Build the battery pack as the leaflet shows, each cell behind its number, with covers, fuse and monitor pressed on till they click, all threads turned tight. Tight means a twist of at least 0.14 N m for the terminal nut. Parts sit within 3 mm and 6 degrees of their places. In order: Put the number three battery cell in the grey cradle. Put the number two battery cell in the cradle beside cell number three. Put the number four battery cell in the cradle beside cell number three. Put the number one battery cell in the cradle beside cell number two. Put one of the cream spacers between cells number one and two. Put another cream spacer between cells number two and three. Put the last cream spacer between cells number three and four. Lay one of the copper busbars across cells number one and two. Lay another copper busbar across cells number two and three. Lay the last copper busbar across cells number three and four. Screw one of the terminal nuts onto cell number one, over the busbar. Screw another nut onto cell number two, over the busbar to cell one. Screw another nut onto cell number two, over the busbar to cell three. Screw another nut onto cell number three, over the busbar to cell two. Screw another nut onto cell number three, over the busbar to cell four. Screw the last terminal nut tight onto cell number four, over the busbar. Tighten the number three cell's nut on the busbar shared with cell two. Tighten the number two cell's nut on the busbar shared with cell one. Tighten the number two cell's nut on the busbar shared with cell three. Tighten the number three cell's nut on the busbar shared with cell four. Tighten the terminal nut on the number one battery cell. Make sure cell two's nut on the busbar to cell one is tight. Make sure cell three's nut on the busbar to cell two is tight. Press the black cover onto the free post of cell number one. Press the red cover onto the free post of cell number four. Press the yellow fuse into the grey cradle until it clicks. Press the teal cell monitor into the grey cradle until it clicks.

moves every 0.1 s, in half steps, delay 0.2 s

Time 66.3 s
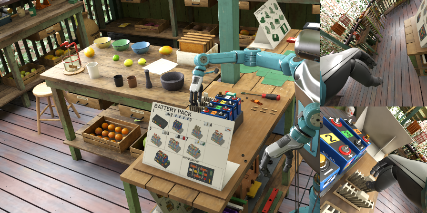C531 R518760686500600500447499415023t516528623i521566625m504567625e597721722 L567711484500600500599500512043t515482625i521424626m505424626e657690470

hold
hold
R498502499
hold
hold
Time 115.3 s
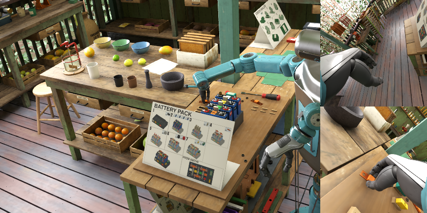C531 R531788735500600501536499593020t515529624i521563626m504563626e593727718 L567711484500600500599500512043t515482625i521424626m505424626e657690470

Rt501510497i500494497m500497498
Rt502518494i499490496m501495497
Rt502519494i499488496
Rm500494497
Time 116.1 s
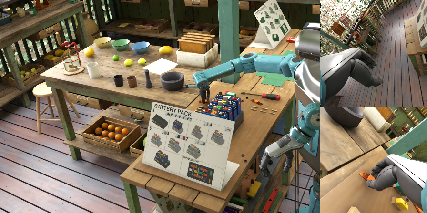C531 R531788735500600501536499593016t516530624i521561625m504561625e593727718 L567711484500600500599500512043t515482625i521424626m505424626e657690470

R500496500
R498478499e499484502
R497456496500498500500
R489432481500490500500
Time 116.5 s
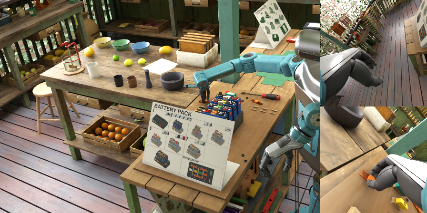C531 R531787735500600501536499593016t515531624i521561625m504562625e593727718 L567711484500600500599500512043t515482625i521424626m505424626e657690470

R478416464500480500500
R464406442500468500500
R454404426500456500500
R453404414500450500500
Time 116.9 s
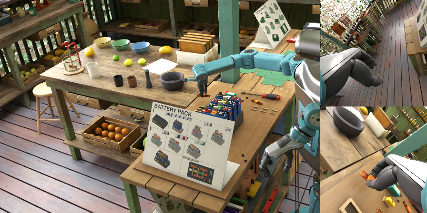C531 R527773730500600501527499596016t515531624i521561625m504562625e593722718 L567711484500600500599500512043t515482625i521424626m505424626e657689470

R456404409498448499500e475462479
R465406404498444499500e478460480
R471410401500440500500e479462479
R482416393500436500500e483468480
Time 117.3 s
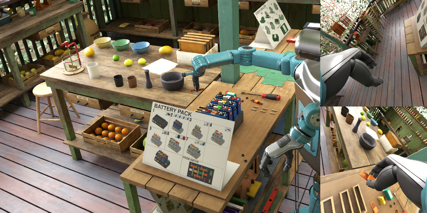C531 R518753712500600500491500600016t515531624i521561625m504562625e588716715 L567711484500600500599500512043t515482625i521424626m505424626e657689470

R492424389500434500500e487470485
R507434383498430499500e492474489
R522446384498430499500e496480494
R540460384498430499500e499488497
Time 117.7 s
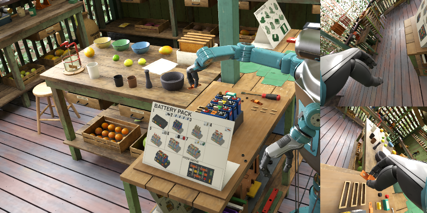C531 R515736690500600501447499585016t515531624i521561625m504562625e585708711 L567711484500600500599500512043t515482625i521424626m505424626e657689470

R555476384500430500500e502492501
R563494391498434499500
R564510402498440499500
R549528433499458497500
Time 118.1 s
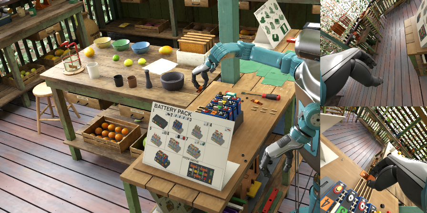C531 R524728666499600501413499548016t515531624i521561625m504562625e585705710 L567711484500600500599500512043t515482625i521424626m505424626e657689470

R528536462499476497500
R512528486
R504512496
R500502500498500499500
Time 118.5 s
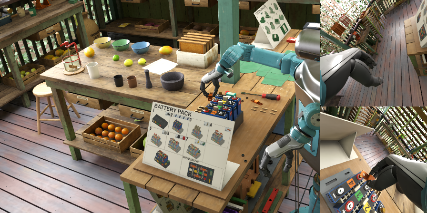C531 R533734653500600501403499524016t515531624i521561625m504562625e585708711 L567711484500600500599500512043t515482625i521424626m505424626e657689470

hold
hold
B500502496
B498509483
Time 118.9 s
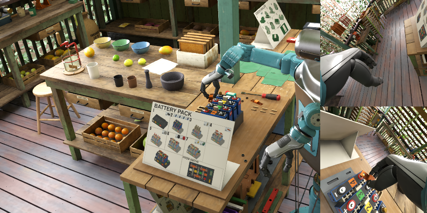C531 R533734653500600501403500523016t515531624i521561625m504562625e585708711 L567711484500600500599500512043t515482625i521424626m505424626e657689470

R501500498 B497519466
B496528451
B496535440
B496537435
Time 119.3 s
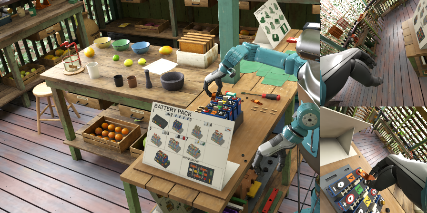C531 R538734657500600500405500530016t515531624i521561625m504562625e592708712 L561711486500600500600500505043t515482625i521424626m505424626e651689467

B496536436
B496533442
B497527453
B498517468
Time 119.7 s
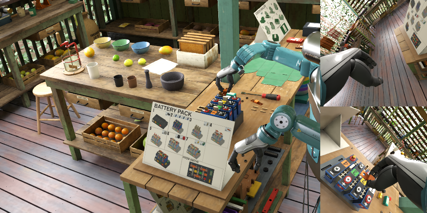C531 R554734665500600500412500548016t515531624i521561625m504562625e616708708 L543711492500600500599500486043t515482625i521424626m505424626e629689457

B499507486
hold
hold
hold
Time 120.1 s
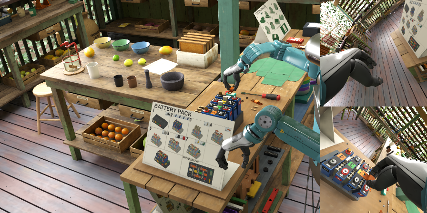C531 R560734667500600500416500555016t515531624i521561625m504562625e629708705 L536711496500600500598500478043t515482625i521424626m505424626e616689453

hold
hold
hold
R500518500
R498536499
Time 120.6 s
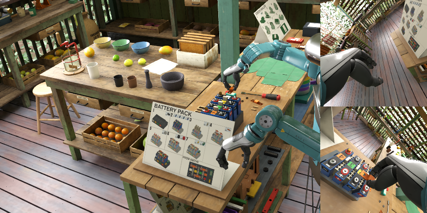C531 R560734667500600500416500555016t515531624i521561625m504562625e629708705 L536711496500600500598500478043t515482625i521424626m505424626e616689453

R498544499
R498538499499500502500
R500522500
hold
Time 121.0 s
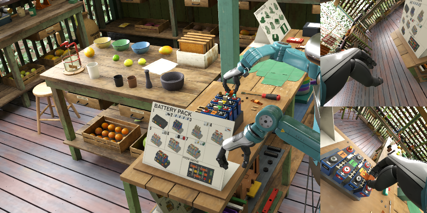C531 R560740667500600500416500555016t515531624i521561625m504562625e629711705 L536711496500600500598500478043t515482625i521424626m505424626e616689453

R500500500
hold
hold
R504512502502498501500
R505522503504498502500
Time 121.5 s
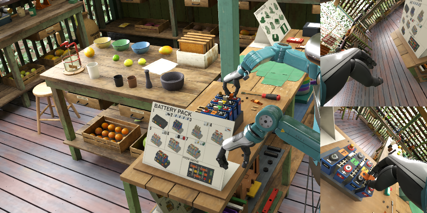C531 R560743667500600500416500555016t515531624i521561625m504562625e630712706 L536711496500600500598500478043t515482625i521424626m505424626e616689453

R505522503504500502500
R502518501
R500516500
R500514500
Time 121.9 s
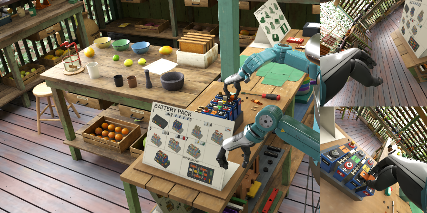C531 R561747668499600502416498554016t515531624i521561625m504562625e631714706 L536711496500600500598500478043t515482625i521424626m505424626e616689453

R500510500
R500504500
hold
hold
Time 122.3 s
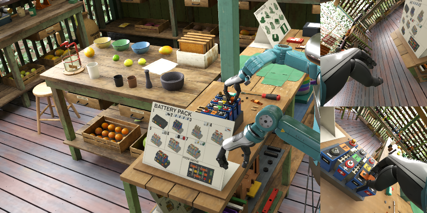C531 R561749668499600502416498554016t515531624i521561625m504562625e632715706 L536711496500600500598500478043t515482625i521424626m505424626e616689453

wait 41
Rt501514496i500490497
Rt500505499i500496499m500498499
Rt500499500i500501500m500501500
Rt500499500
Rt500499500i500502500m500502500
Rt500498500i500502500m500503500
Ri500502500m500503500
Rm500503500
Rt500500499
Rt500501500
R498496499m500502501
R500480500500498500500
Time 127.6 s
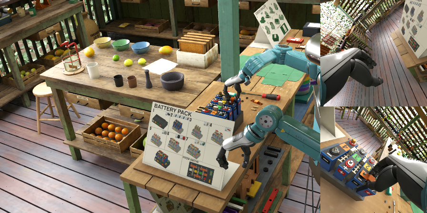C531 R561749668499600502416498554023t515527624i521565625m504565625e632715706 L536711496500600500598500478043t515482625i521424626m505424626e616689453

R503460504500496500500
R523452520500478500500t500499500i500501500m500501500
R547454541500458500500i500502500
R564472556498442499500
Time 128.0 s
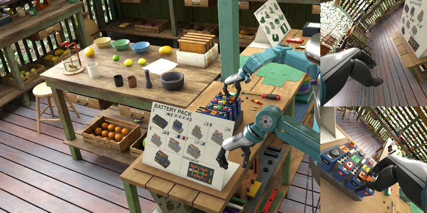C531 R561745668499600502415498553023t515528624i521565625m504567626e632714707 L536711496500600500598500478043t515482625i521424626m505424626e616689453

R565492562499434497500
R554510562499432497500
R539522562498432499500
R517534560498430499500
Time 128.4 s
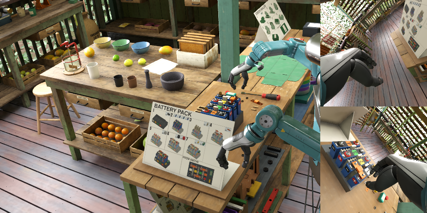C531 R572739678499600502402499518025t515527624i521567625m504567625e654712714 L536711496500600500598500478043t515482625i521424626m505424626e616690453

R499544560500430500500
R480556559501432498500
R465566556501432498500t500499501
R448578555501430498500e411524494
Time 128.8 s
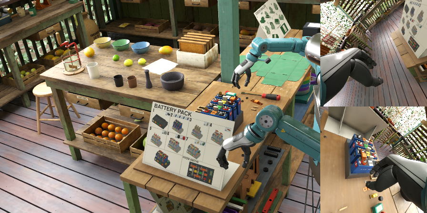C531 R577745690499600500405499470025t515527624i521567625m504568625e668713715 L536711496500600500598500478043t515482625i521424626m505424626e616690453

R436584553501430498500
R432586547502438501500
R439586537502448501500
R458576526503464499500
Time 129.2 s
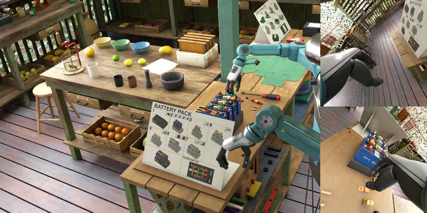C531 R567761702501600499430500428026t515526625i521567625m504568625e651718713 L536711496500600500598500478043t515482625i521424626m505424626e616690453

R478560513503480499500
R492538507
hold
hold
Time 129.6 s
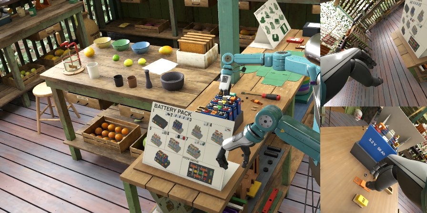C531 R558776707501600499452499412026t515526625i521567625m504568625e631725705 L536711496500600500598500478043t515482625i521424626m505424626e616690453

R500500500502500501500
hold
hold
R501514503t500499500i500502500m500502500
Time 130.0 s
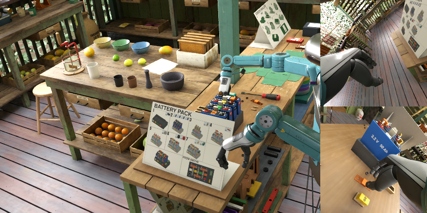C531 R558778708500600500453500412026t515526625i521567625m504568625e630725705 L536711496500600500598500478043t515482625i521424626m505424626e616690453

R501528503
R501536503
R499534502
R500530500
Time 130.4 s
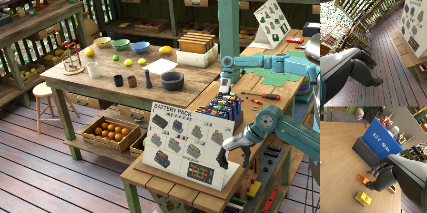C531 R558781708500600500453500412028t515525625i521569625m504569626e630727704 L536711496500600500598500478043t515482625i521424626m505424626e616690453

R500524500
R500514500
R500506500
hold
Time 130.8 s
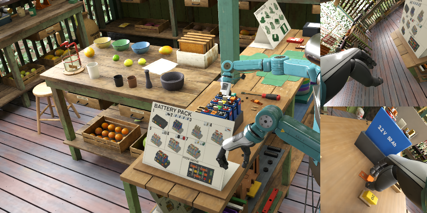C531 R558787708500600500453500412029t515525625i521569625m504569626e629729703 L536711496500600500598500478043t515482625i521424626m505424626e616690453

hold
Rt500507500i500495500m500494500
hold
Rt500507500i500495500m500494500
R500500500t500506500i500495500m500494500
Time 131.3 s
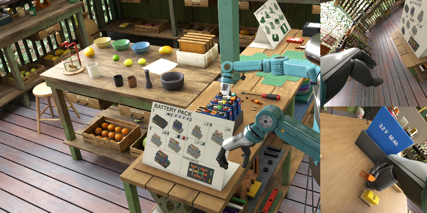C531 R558788708500600500453500412023t515528625i521567625m504566626e629730703 L536711496500600500598500478043t515482625i521424626m505424626e616690453

Rt500503499i500499500m500499499
Rt501510497i500495498m501497498
Rt502517494i499491497m501495497
Rt502521492i499487495m501493497
hold
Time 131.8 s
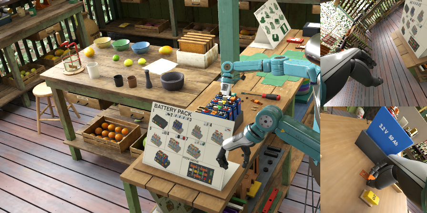C531 R558788708500600500453500412017t515532625i521564625m504564625e629730703 L536711496500600500598500478043t515482625i521424626m505424626e616690453

Rm500492497
Ri500487496
hold
hold
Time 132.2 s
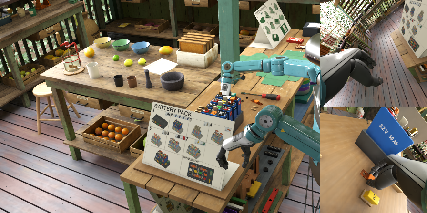C531 R558788708500600500453500412016t515533624i521563625m504563625e629730703 L536711496500600500598500478043t515482625i521424626m505424626e616690453

R500480500
R500458500
R502430496500502500500e517466515
R503408490500506500500e524458519
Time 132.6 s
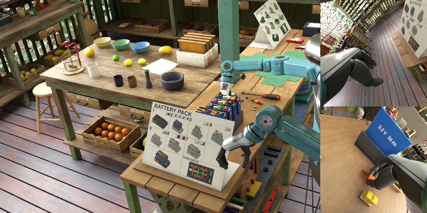C531 R558785708500600500453500412016t515533624i521563625m504563625e629729703 L536711496500600500598500478043t515482625i521424626m505424626e616690453

R507390481500514500500e539454524
R512380470500522500500
R520382456500534500500
R525388441498542499500
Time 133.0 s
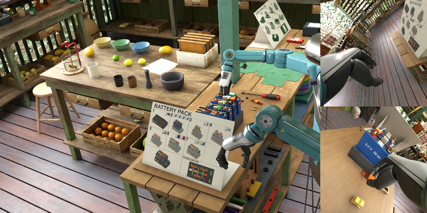C531 R559766705500600501447501415016t515533624i521563625m504563625e635721707 L536711496500600500598500478043t515482625i521424626m505424626e616689453

R530400426497554501500
R530410417497562501500
R521424417497566501500
R507436423498566499500
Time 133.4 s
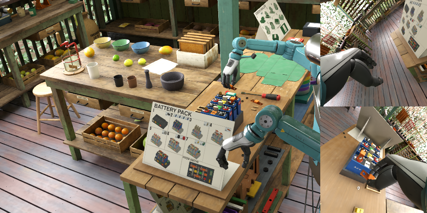C531 R564744693500600501422501437016t515533624i521563625m504563625e648714712 L536711496500600500598500478043t515482625i521424626m505424626e616689453

R486450433498568499500
R468462444497568501500e451470487
R446474455497568501500
R430484465497568501500
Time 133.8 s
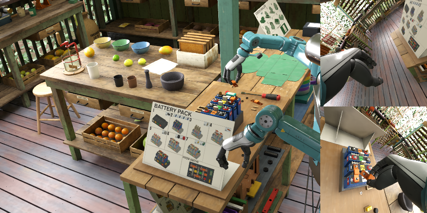C531 R564731678500600501402500480016t515533624i521563625m504563625e649709713 L536711496500600500598500478043t515482625i521424626m505424626e616689453

R416500472500568500500
R406516478500566500500
R413542481500558500500
R431564486500548500500
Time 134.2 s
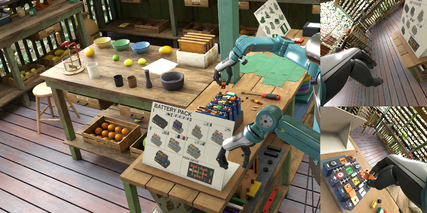C531 R549729671500600500404500528016t515533624i521563625m504563625e632704706 L536711496500600500598500478043t515482625i521424626m505424626e616689453

R459568493500530500500
R483556498500514500500
R497534501
hold
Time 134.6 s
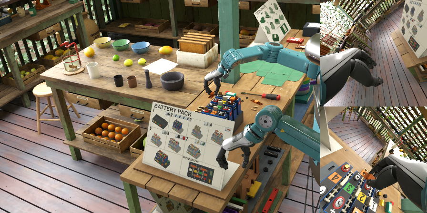C531 R537740668501600500416501554016t515533624i521563625m504563625e617706696 L536711496500600500598500478043t515482625i521424626m505424626e616689453

hold
hold
R501512498503498504500
R503522495506496505500e504502504
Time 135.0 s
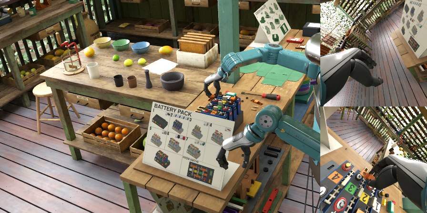C531 R537743668500600500416500555016t515533624i521563625m504563625e617708696 L536711496500600500598500478043t515482625i521424626m505424626e616689453

R503524495
R501518498
R500516500
R500516500
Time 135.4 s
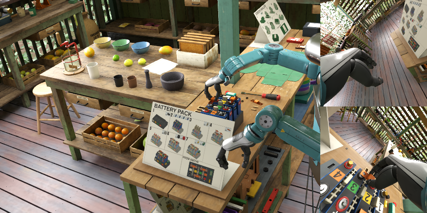C531 R537747668498600503415497553016t515533624i521563625m504563625e617709697 L536711496500600500598500478043t515482625i521424626m505424626e616689453

hold
hold
hold
hold
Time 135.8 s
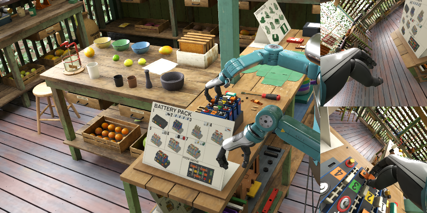C531 R537749668498600503415497553017t515532624i521564625m504564625e618710697 L536711496500600500598500478043t515482625i521424626m505424626e616689453

hold
Rt501510497i499493498m500496498
Rt499500500i500499500m500499500
Rt500499500i500501500m500501500
Rt500499500i500502500m500502500
Rt500499500i500502500m500503500
Rt500498500i500503500m500503500
Rt500497500
Ri500501500
Rt501497500i500499500
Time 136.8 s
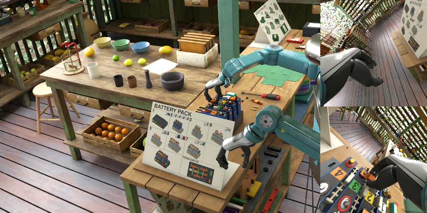C531 R537749668498600503415497553022t515530624i521567625m504567625e618710697 L536711496500600500598500478043t515482625i521424626m505424626e616689453

hold
hold
hold
R500490500t500499500m500499500
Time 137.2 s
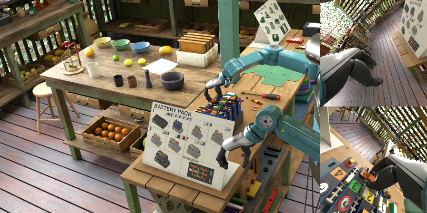C531 R537749668498600503415497553025t515528624i521567625m504568625e618710697 L536711496500600500598500478043t515482625i521424626m505424626e616689453

R500470500
R507454517500494500500
R517450546500482500500
R529462581500470500500i500501500
R540482605498460499500
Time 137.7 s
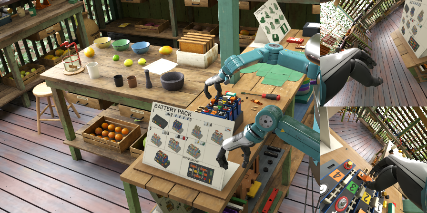C531 R537744669498600503415497552025t515527624i521566625m504567625e618708698 L536711496500600500598500478043t515482625i521424626m505424626e616689453

R549502613499456497500
R559514612499452497500
R570524602500450500500
R582532592500450500500
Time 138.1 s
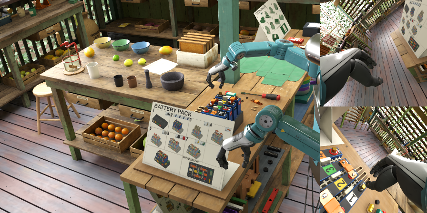C531 R545739688498600502404498528025t515527624i521567625m504567625e635709708 L536711496500600500598500478043t515482625i521424626m505424626e616689453

R591542578501450498500
R595552565501452498500
R599558552499454497500
R603562540499454497500
